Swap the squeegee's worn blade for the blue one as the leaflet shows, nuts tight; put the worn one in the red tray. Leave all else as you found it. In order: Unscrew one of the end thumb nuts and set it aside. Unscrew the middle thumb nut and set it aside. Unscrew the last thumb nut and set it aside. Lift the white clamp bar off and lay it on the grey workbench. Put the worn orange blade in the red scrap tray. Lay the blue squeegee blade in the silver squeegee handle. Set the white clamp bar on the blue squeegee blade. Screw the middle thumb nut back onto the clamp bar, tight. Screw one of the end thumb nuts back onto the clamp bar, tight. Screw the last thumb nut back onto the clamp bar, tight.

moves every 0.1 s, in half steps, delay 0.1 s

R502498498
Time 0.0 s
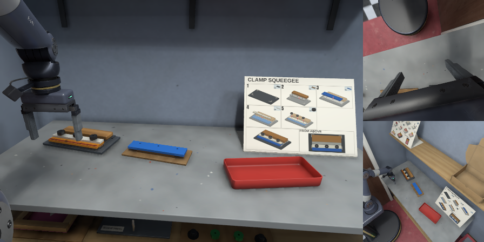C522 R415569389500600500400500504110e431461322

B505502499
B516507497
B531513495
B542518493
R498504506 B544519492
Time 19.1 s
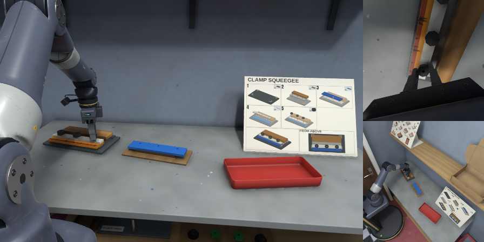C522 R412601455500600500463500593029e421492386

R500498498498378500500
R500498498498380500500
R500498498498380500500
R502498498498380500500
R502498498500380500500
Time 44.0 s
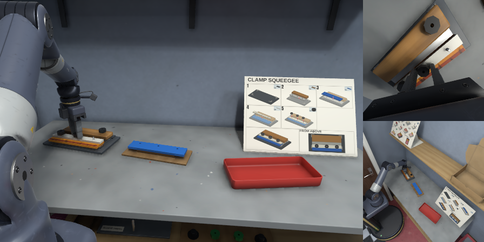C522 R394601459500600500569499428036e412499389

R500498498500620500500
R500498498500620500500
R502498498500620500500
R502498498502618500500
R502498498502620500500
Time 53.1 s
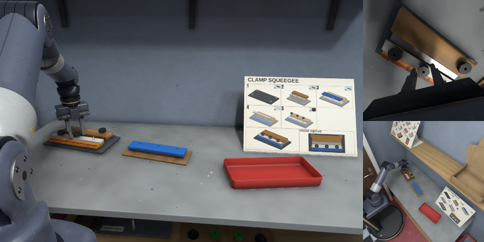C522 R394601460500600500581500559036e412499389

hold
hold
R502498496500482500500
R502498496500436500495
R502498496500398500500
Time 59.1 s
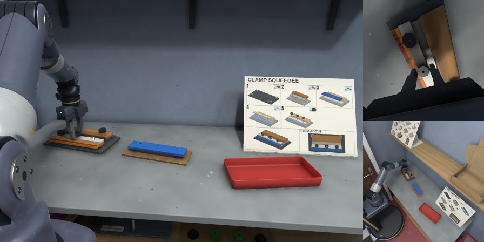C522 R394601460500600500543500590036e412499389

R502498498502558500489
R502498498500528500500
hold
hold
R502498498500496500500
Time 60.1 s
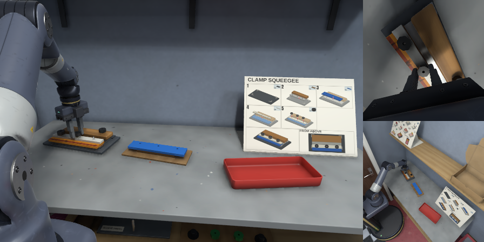C522 R394601459500600500539500592029e412498389

R500498498498382500500
R502498498500380500500
R502498498500378500500
R502498498498378500500
R502498498498380500500
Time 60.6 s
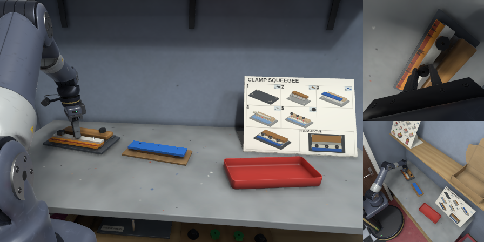C522 R394601459500600501435500576029e412498389

R502498498498380500500
R502498498500380500500
R502498498500380500500
R502498498500380500500
R502498498500382500500
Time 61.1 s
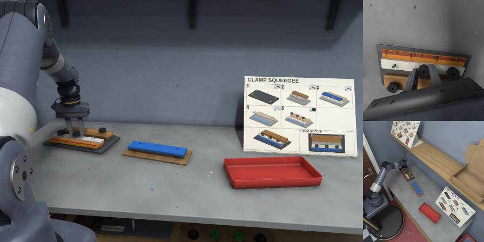C522 R394601459500600500403500474029e412498389

R502498498500380500500
R502498498500378500500
R502498498500378500500
R502498498500382500500
R502498498500382500500
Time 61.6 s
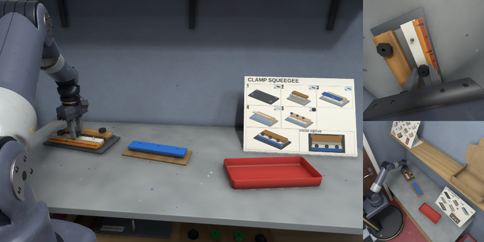C522 R394601459500600500481500402029e412498389

R502498498500382500500
R502498498500380498500
R502498498500380498500
R502498498500382500500
R502498498498410500500
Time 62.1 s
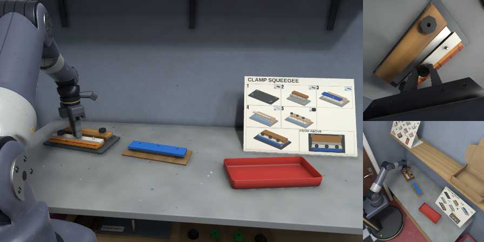C522 R394601459500600500580500440029e412498389

R502498498500442500500
R502498498500472500500
hold
hold
R502498498500500500510
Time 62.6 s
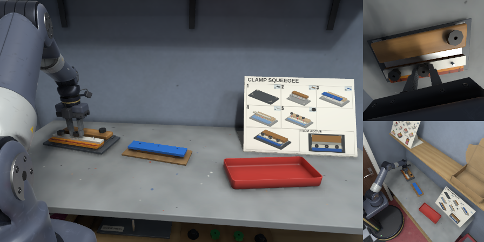C522 R394601459500600500599500484029e412498389

R502498498500500500507
hold
hold
R500498498500504500500
R500498498500540500500
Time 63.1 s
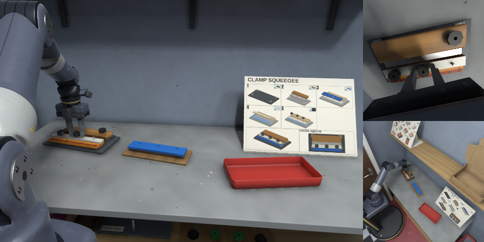C522 R394601459500600500599500484036e412499389

R500498498500586500500
R502498498502614500500
R502498498502618498500
R502498498500620500500
R500498498500620500500
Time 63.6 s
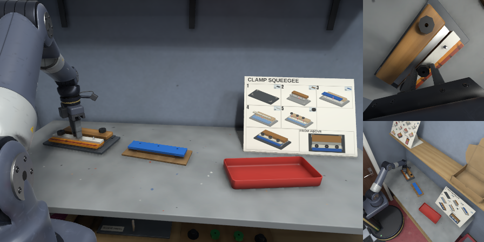C522 R394601459500600500561500421036e412498389

R502498498500620500500
R500498496500620500500
R502498498500620500500
R502498498500622500500
R502498498502620500500
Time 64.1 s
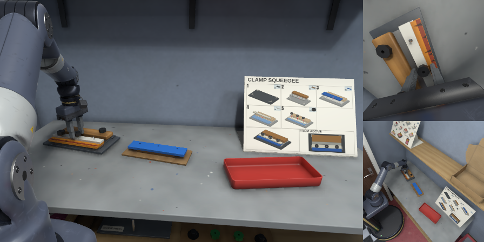C522 R394601459500600500455500410036e412499389

R502498498502620500500
R500496498500620500500
R500498498500618500500
R502498498500618500500
R502498498500618500500
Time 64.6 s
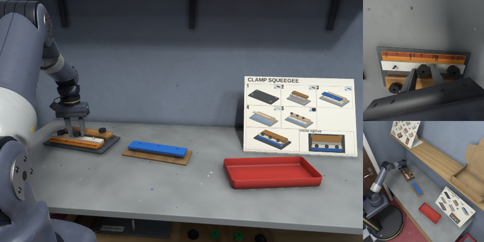C522 R394601460500600500400500502036e412498389

R502498498502620500500
R500498498502620500500
R500498496500622500500
R502498498500620500500
R502498498502620500500
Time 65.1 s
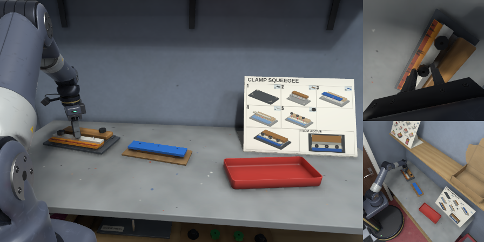C522 R394601459500600500457500590036e412498389

R502498498502620500500
R502498498500620500500
R502498498500618500500
R500498498500594500500
R500498498502556500488
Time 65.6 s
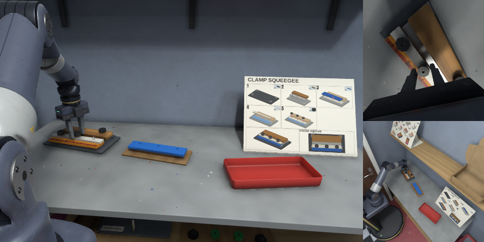C522 R394601459500600500562500578036e412499389

R502498498502526500500
R502498498500510500500
hold
R502498498500496500500
R502498498500458500500
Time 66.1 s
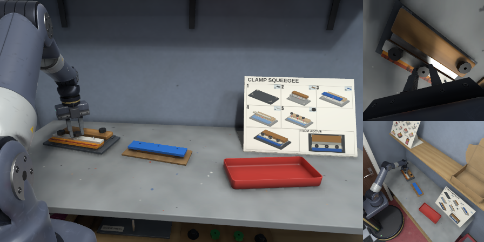C522 R394601459500600500581500558029e412498389

R502496498500412500500
R502496498500388500500
R502498498500382500500
R502498498500380500500
R502496498500380500500
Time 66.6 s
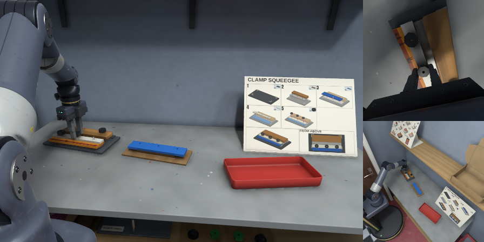C522 R394601459500600500519500598029e412498389

R502496498500382500500
R502496498500380500500
R502496498500380500500
R502496498498378500500
R502496498498380500500
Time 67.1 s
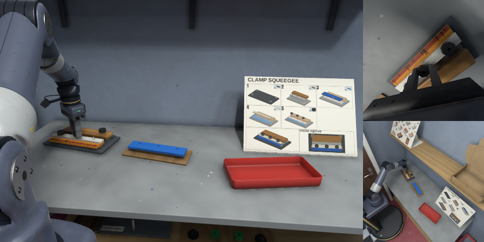C522 R394601459500600500419500559029e412498389

R502498498500380500500
R502498498500380500500
R502496498500380500500
R502496498500380500500
R502496498500380500500
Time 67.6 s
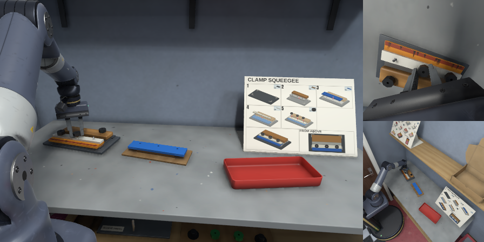C522 R394601459500600500411500454029e412498389

R500496498500380500500
R500498498500382500500
R502498498500380500500
R502498498500380500500
R502498498500380500500
